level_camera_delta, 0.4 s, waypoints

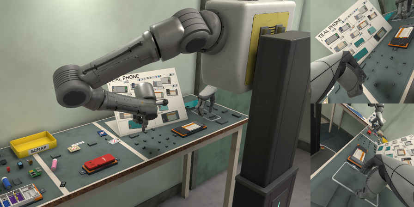R 295 647 1516, 1 100 0, -82 1 -57, 56, tips 13 15 134, 26 86 135, 7 89 135, -11 46 60. L -43 599 1197, 0 100 0, 25 0 -97, 0, tips 23 -48 87, 19 -52 135, 6 -47 80, -11 -43 72. Base. Camera 697, 1 37 93, 100 -2 0

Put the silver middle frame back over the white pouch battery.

R467500459501554501486t501510499i499494500m500497499r500499501 L500500500t500500501i500499500m500500500r500500500 B500500500
